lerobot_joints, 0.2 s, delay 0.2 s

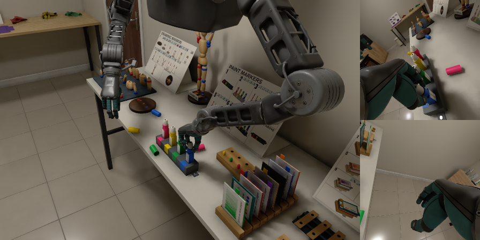R joints -28 51 -32 135 13 -45 11, 241 -141 1022, 0 0 -100, 71 70 0, 40, tips 15 19 125, 23 74 125, 6 75 125, -10 40 66. L joints 22 57 -106 118 4 -22 9, 80 113 911, 0 0 -100, 0 100 0, 18, tips 15 -29 124, 24 -62 126, 6 -63 125, -10 -43 56. Torso joints 631. Base. Camera 683 706 1585, -57 -62 -54, -74 67 1
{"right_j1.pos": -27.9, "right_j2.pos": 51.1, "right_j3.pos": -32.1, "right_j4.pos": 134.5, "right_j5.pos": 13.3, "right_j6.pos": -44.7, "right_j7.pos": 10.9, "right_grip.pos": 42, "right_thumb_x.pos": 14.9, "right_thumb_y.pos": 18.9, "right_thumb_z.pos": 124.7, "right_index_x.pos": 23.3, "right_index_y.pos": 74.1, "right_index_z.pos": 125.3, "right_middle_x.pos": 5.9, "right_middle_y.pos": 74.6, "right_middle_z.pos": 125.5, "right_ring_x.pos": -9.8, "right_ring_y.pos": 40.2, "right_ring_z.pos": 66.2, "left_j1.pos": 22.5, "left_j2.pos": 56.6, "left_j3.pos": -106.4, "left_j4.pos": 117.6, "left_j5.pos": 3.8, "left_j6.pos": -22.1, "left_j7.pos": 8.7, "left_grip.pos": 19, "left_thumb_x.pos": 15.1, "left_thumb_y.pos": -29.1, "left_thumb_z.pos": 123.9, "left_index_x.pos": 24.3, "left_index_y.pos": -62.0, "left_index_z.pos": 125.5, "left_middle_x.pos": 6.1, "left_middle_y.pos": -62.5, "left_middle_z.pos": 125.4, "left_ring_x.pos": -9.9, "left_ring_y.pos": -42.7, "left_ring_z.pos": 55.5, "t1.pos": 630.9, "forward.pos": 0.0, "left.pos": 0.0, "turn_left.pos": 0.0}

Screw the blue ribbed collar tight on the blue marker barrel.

{"right_j1.pos": -27.9, "right_j2.pos": 51.1, "right_j3.pos": -32.1, "right_j4.pos": 134.5, "right_j5.pos": 13.3, "right_j6.pos": -44.7, "right_j7.pos": 10.9, "right_grip.pos": 42, "right_thumb_x.pos": 14.8, "right_thumb_y.pos": 19.0, "right_thumb_z.pos": 124.7, "right_index_x.pos": 23.3, "right_index_y.pos": 74.2, "right_index_z.pos": 125.3, "right_middle_x.pos": 5.9, "right_middle_y.pos": 74.6, "right_middle_z.pos": 125.5, "right_ring_x.pos": -9.8, "right_ring_y.pos": 40.2, "right_ring_z.pos": 66.2, "left_j1.pos": 9.4, "left_j2.pos": 58.0, "left_j3.pos": -95.0, "left_j4.pos": 118.3, "left_j5.pos": -10.6, "left_j6.pos": -24.5, "left_j7.pos": 23.9, "left_grip.pos": 35, "left_thumb_x.pos": 15.6, "left_thumb_y.pos": -20.3, "left_thumb_z.pos": 124.0, "left_index_x.pos": 24.3, "left_index_y.pos": -72.8, "left_index_z.pos": 125.6, "left_middle_x.pos": 6.6, "left_middle_y.pos": -72.7, "left_middle_z.pos": 125.4, "left_ring_x.pos": -9.9, "left_ring_y.pos": -41.7, "left_ring_z.pos": 58.5, "t1.pos": 631.1, "forward.pos": -0.1, "left.pos": 0.0, "turn_left.pos": 0.0}
